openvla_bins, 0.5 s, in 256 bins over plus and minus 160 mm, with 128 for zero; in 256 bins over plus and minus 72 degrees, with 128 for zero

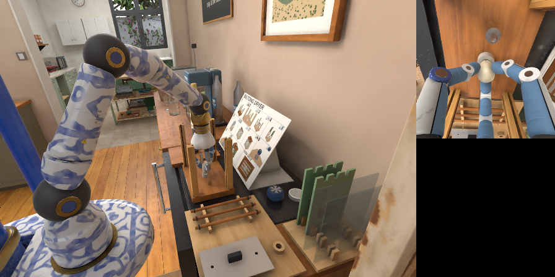R -13 106 840, 7 90 44, 99 1 -17, 20, tips 0 -17 146, 16 9 146, -16 9 146. Base. Camera 539, -6 -90 -44

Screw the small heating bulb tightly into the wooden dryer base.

128 128 128 135 217 172 9 128 128 128 128 128 128 128 127 128 128 128 128
